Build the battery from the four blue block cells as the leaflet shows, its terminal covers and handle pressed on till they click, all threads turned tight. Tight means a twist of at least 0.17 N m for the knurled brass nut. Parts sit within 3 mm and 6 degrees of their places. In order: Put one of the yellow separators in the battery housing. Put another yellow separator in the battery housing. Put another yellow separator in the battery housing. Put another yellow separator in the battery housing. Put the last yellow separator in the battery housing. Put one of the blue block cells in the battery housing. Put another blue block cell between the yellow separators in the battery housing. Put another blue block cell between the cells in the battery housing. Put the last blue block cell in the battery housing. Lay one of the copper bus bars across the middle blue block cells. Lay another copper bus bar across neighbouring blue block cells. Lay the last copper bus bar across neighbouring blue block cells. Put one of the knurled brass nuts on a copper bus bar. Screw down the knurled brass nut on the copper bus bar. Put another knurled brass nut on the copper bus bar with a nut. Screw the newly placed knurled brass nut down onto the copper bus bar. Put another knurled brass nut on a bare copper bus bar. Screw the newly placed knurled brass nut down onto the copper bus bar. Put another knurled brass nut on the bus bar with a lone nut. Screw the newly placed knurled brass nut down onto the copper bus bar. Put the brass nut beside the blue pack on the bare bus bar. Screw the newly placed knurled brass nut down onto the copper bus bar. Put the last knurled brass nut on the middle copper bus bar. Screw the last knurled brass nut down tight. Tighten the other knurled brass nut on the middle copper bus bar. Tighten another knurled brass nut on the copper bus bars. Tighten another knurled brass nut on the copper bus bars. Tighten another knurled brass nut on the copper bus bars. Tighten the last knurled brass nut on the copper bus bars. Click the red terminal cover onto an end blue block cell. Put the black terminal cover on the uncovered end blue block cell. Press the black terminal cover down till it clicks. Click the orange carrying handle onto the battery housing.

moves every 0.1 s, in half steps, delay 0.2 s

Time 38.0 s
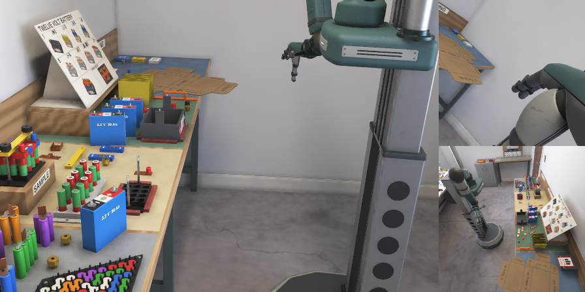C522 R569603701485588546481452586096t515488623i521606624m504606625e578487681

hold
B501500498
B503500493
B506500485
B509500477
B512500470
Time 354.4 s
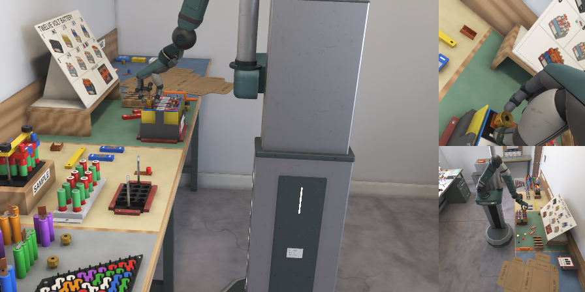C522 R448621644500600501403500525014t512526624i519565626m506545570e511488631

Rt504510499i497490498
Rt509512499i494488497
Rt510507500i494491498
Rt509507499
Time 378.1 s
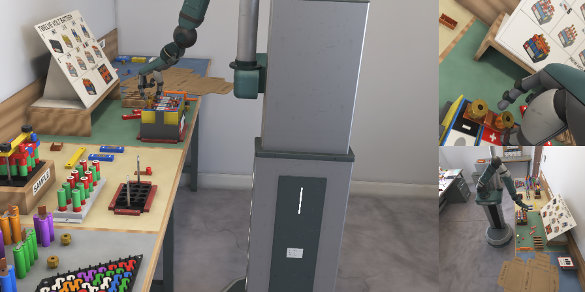C522 R448621654500600501405499532008t502530624i529560626m507545567e512488635

Rt510508499m500500501
Rt510507499i495492498
Ri495492497
Rt510508498i495492496
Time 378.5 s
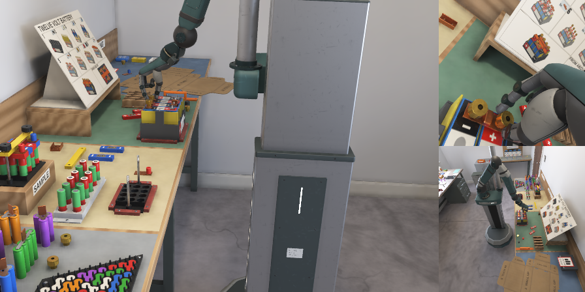C522 R448621654500600501405499532001t505534624i527555626m507545568e512488635

Rt511508497i495492496
R500500500t511509497i494492496
Rt512510497i494491496
Ri495490496
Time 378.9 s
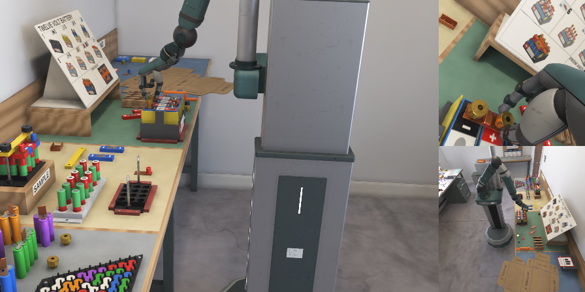C522 R448621654500600501405499532005t508531624i523558626m507545568e512488635

Rt510513496
Rt505501499i498501500
Rt503498499i499503500m500500501
Rt502496500i499505500
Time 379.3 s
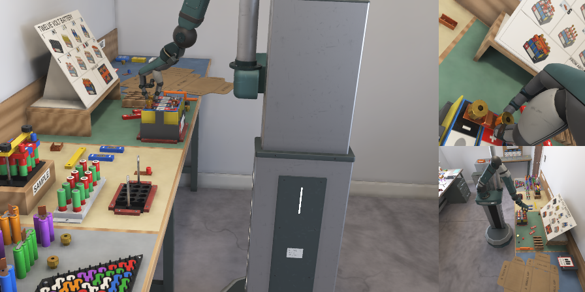C522 R448621654500600501405499532008t516529624i516560626m507545568e512489635

Rt499497500i500503500
Rt493498500i506502500
Rt487502500i512498500
Rt486506500i514495500
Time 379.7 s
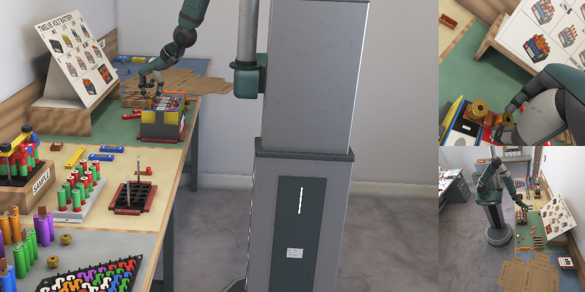C522 R448621654500600501405499532014t517526624i515564626m507545569e512488635

Rt491507500i509493500
Rt499509500i501491499
Rt506511499i495489497
Rt509512498i493488496
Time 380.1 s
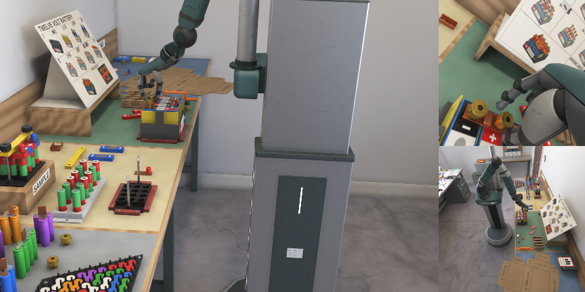C522 R448621654500600501405499532006t502531624i530559626m507545569e512488635

Rt510508499i495492498
Ri495492497
Rt510508498i495492497
Rt511508497i495492496
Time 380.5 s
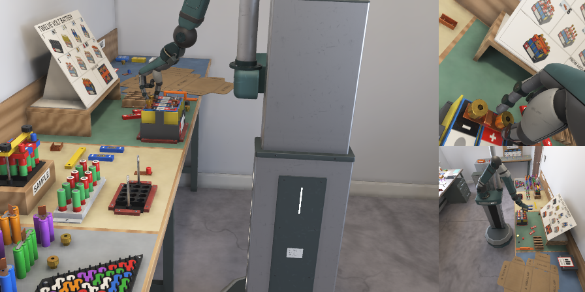C522 R448621654500600501405499532002t505534625i526555626m507545569e512488635

Rt512509497i495492496
Rt512510497i495491496
Rt511511496i495490496
Rt510512496
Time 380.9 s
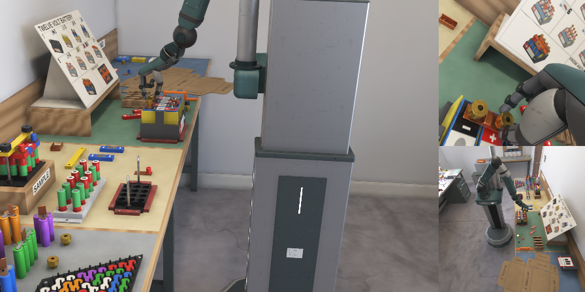C522 R448621654500600501405499532006t509530624i522558626m507545569e512488635

hold
Rt504500500i499502500
Rt503497500i499505500
Rt501496500i499505500
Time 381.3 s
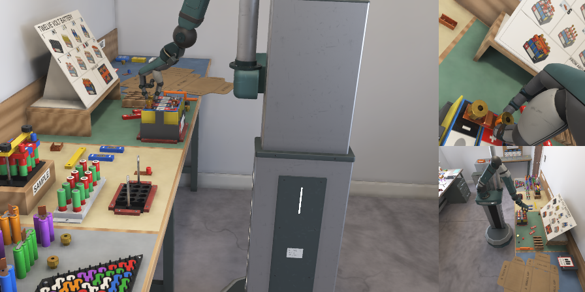C522 R448621654500600501405499532008t516529624i516560626m507545569e512489635

Rt495497500i503503500
Rt489500500i509500500
Rt485505500i513495500
Rt488507500i512494500
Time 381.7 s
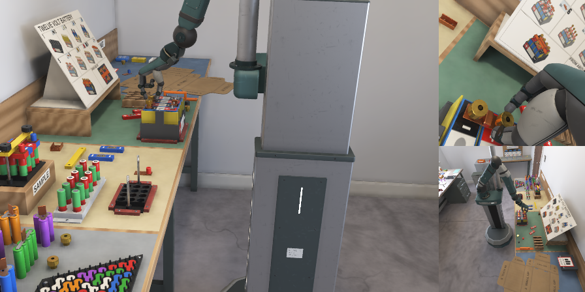C522 R448621654500600501405499532014t515525624i517565626m507545569e512488635

Rt496508499i505492499
Rt504510499i497490498
Rt509512498i493488496
Rt510508499i494491497
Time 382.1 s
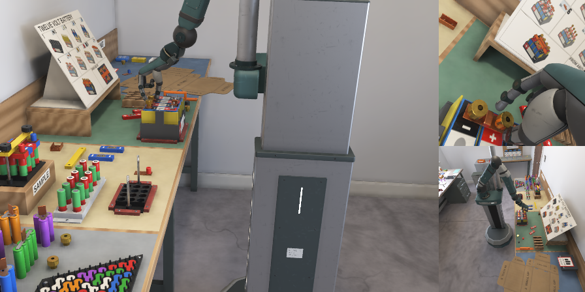C522 R448621654500600501405499532003t502533624i530557625m507545569e512488635

Rt510508499
Ri496492497
Rt510508498i495492497
Rt511509497i494492496
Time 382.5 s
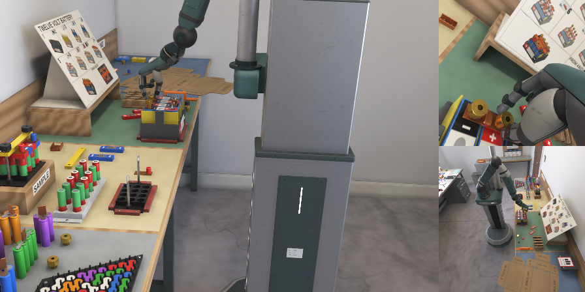C522 R448621654500600501405499532002t505533624i526556625m507545569e512488635

Rt512509497i494492496
Rt512511496i495491496
Rt511512496
Rt509513496
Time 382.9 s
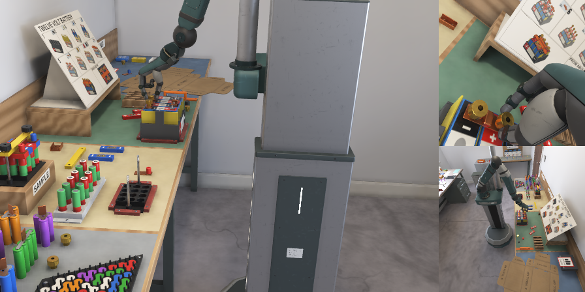C522 R448621654500600501405499532007t509530624i520559626m507545569e512488635

Rt505500500i498501500
Rt503497500i498504500
Rt502496500i498505500
Rt498497500i501503500
